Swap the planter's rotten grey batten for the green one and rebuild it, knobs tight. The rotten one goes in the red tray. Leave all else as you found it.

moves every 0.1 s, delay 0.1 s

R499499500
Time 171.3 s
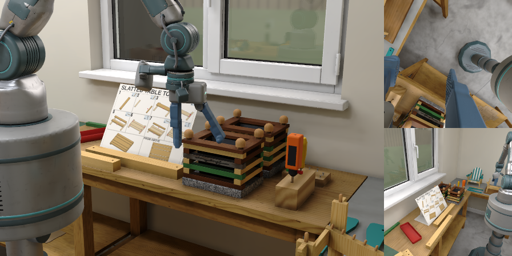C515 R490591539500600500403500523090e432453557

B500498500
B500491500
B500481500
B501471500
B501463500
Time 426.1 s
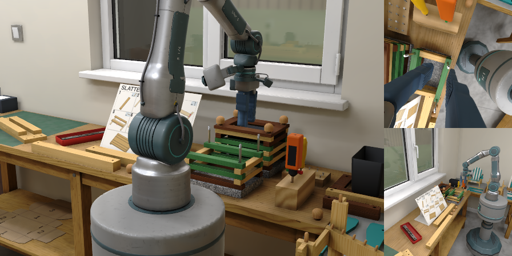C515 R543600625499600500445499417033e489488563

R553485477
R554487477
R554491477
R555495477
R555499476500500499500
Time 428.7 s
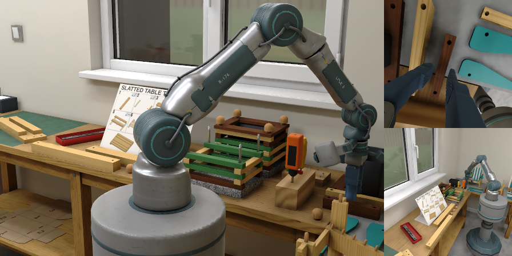C515 R616654593500600500445500417033e551522572

R501518503501499500500
R500508502
R499502500
hold
hold
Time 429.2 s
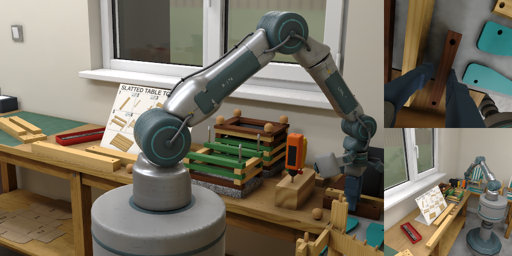C515 R616658594500600501446500416033e553525573

R499498499500500500479
hold
hold
hold
hold
hold
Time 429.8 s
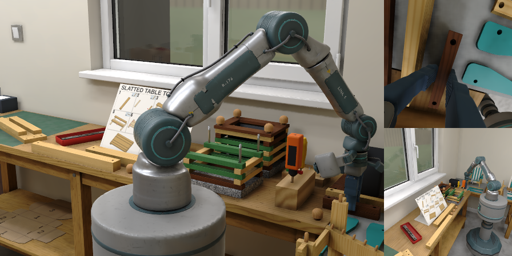C515 R616657594500600500446500416023e553525573

R499497500
R499491500
R499482500
R496468501500502500500
R493456503500504500500
R490447506500506500500
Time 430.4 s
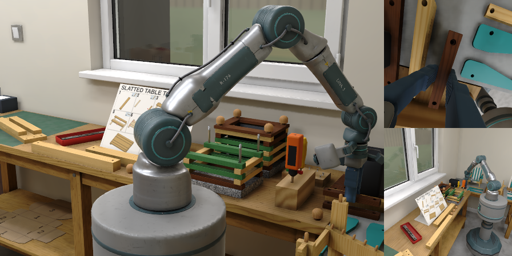C515 R615644595500600500443501418023e548518572

R488445507500507500500
R487444507500508500500
R487444507500508500500
R488444507500508501500
R488445507500508501500
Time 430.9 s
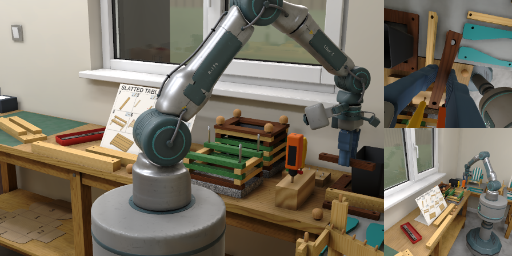C515 R609616599500600500432500427023e533505570

R487445508500508500500
R484447509500509500500
R476457514500514500500
R468470519500520500500
R461485523500524500500
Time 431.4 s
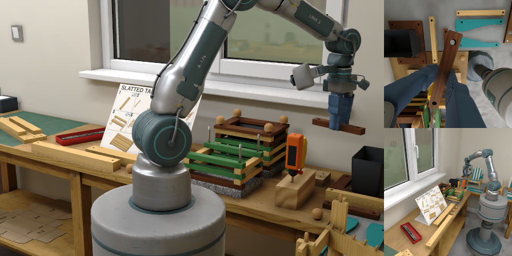C515 R600596605501600500418501443023e519497568

R459493525500526501500
R458499525500526501500
R459499525501526501500
R458499525501526500500
R458499525501527500500
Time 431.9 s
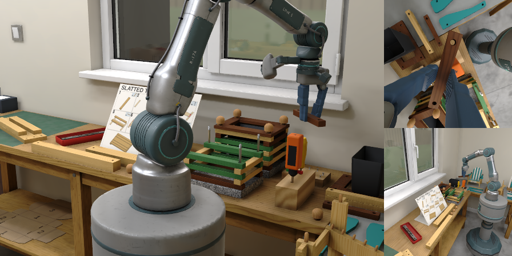C515 R577594620501600499400501490023e507493570

R458501525500527500500
R459504525501526501500
R460513524501525500500
R461523523501525500500
R463533521500523500500
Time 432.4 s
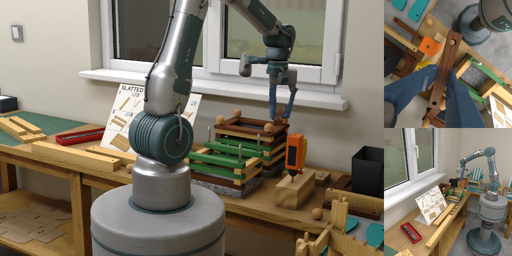C515 R559600632501600499405501531023e500491572

R467537519501520501500
R474534515501516500500
R481525511501512500500
R489513505501507500500
hold
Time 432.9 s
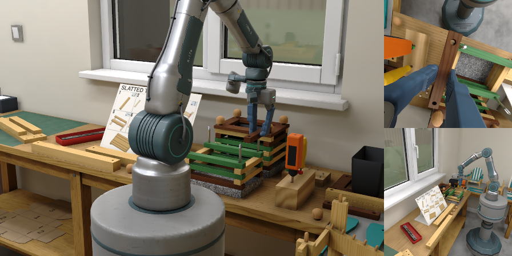C515 R548615640500600499416501555023e501494580

hold
hold
R493498503
R488498507501500501500
R486499508
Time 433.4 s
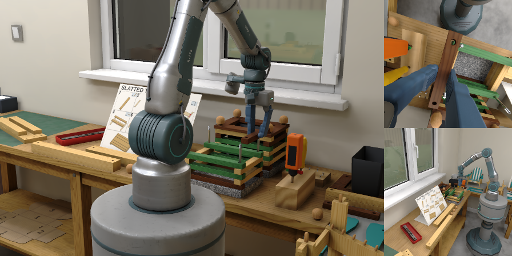C515 R546615641500600500416500555023e500494580

R489500506
R493501503
R496501501
R498502499
R499503499
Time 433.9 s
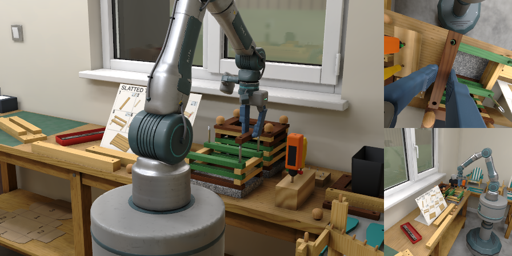C515 R543616643499600501416499555023e500494581

R499503499
R499503499
hold
hold
hold
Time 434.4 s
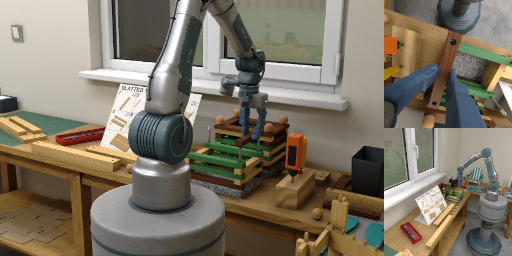C515 R543618643499600501416499555023e500494581

R499502500
R499506500
R499508499
R499507499
R499504499
hold
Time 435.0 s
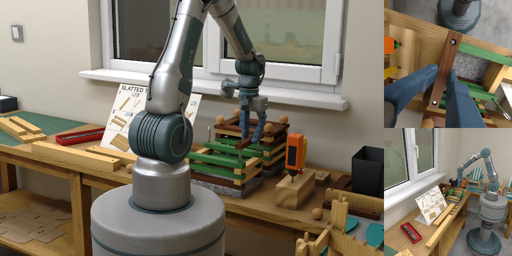C515 R543621643499600501416499555023e501495583

R499499499
hold
hold
R499496499501500499500
R499494499502500499500
R499493499
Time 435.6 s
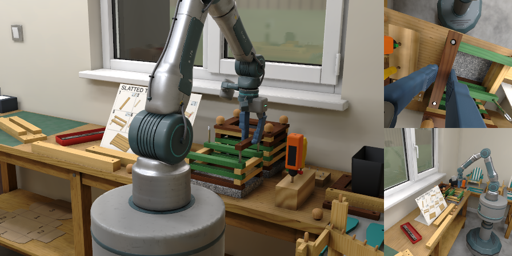C515 R543620643500600502416499555023e501495582

hold
R499498501
R499501501500499500500
R498502500500500499500
R498501498
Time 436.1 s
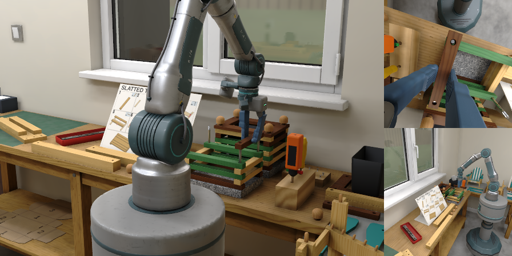C515 R543620643500600502416499554023e501495582

R498500497
R499500497501500500500
R500499498
R501499498
R501498499
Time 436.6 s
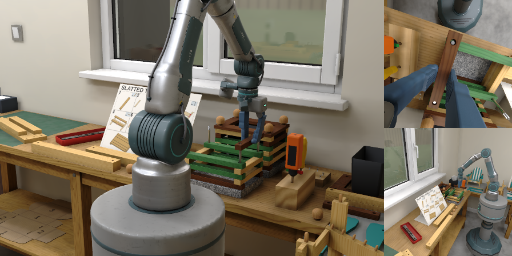C515 R543620643500600503416499555023e500494582

hold
R500499501
R500499501500501500500
R499499501500500500500
R498498499500499500500
hold
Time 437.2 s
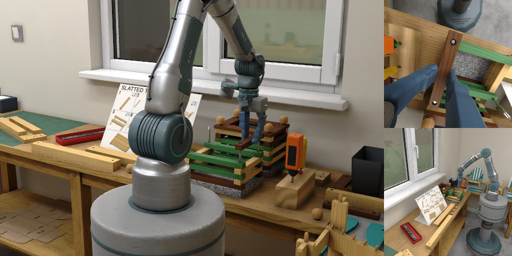C515 R543621643500600502416499555023e501495582

R499499499500500500500
R499501499
R499502499
hold
hold
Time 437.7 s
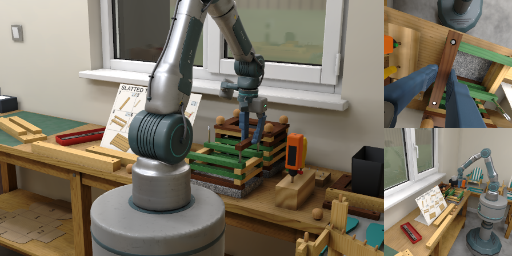C515 R543621643500600502416499554023e501495583

hold
R500508499
R500517499
R499522499
R499520499
R499516499
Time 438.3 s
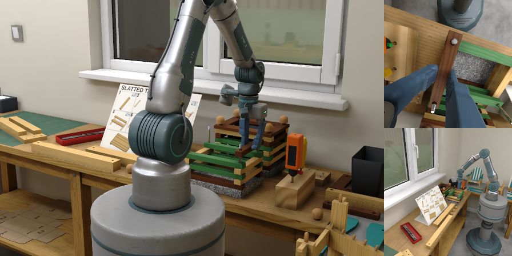C515 R543628643500600502416499554023e504497587

R499511499
R499505499
hold
hold
R499500499500501500510
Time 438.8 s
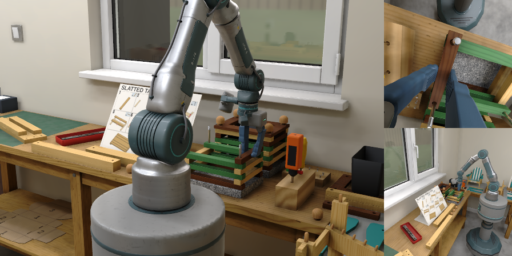C515 R543632643500600502416499554023e505498589

hold
hold
hold
R499496499
R498492500
